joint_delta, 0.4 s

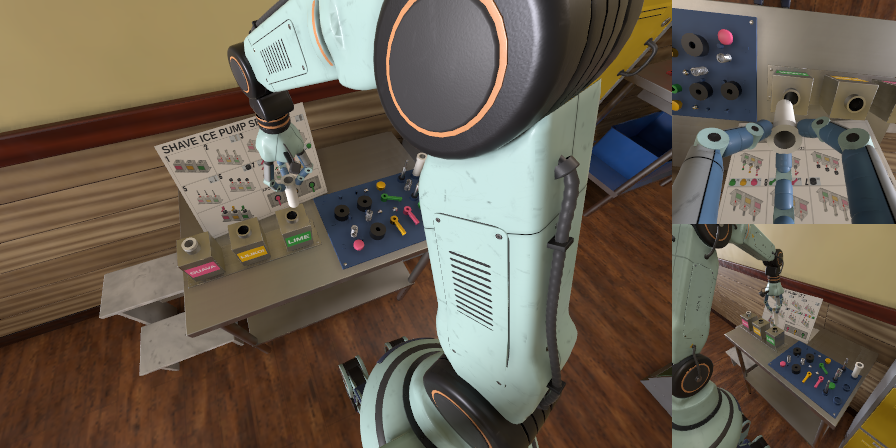R joints -17 17 93 -3 62 -47, 469 137 255, 0 -1 -100, 42 91 -1, 29, tips 0 -22 146, 20 12 146, -20 11 146. Torso joints 274. Base. Head -21 57. Camera 38 185 703, 51 -20 -84, -36 -93 0

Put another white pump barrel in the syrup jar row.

R395556412491538606485t500512495i485491493m514490493 B500500500
